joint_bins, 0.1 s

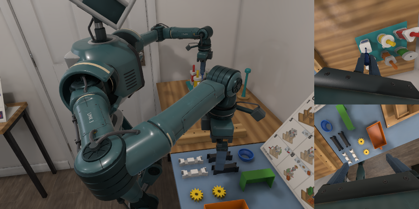R joints 95 65 -83 112 -84 100 -133, 413 -298 245, 0 0 -100, 0 -100 0, 110. L joints 86 70 -81 105 -92 97 17, 429 367 195, -1 4 -100, 31 95 3, 13. Torso joints 409. Base. Camera 324 -721 660, -13 84 -53, 99 11 -7

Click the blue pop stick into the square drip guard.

128 128 128 128 128 128 128 255 127 129 128 128 128 126 128 0 128 128 128 128
